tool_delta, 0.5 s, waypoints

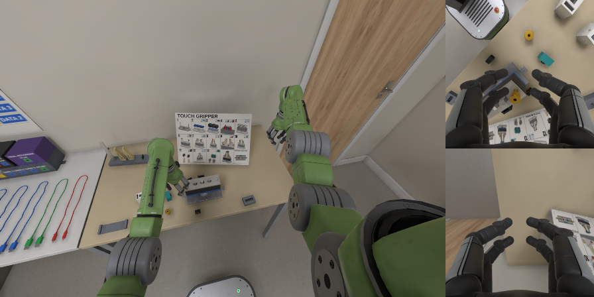R 280 614 621, 0 100 1, -98 1 -21, 22, tips 18 -19 146, 18 19 147, -18 19 146, -18 -19 146. L -203 670 375, 2 100 0, -88 2 48, 38, tips 19 27 147, 18 -27 147, -18 -27 147, -18 27 147. Base. Camera 815, 0 74 67, 100 0 0

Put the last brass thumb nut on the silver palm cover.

R500500500500500500499i500501500m500500500r500500500 L536516525494500408501t500500500i500499500m500501500r500500500 B500500500
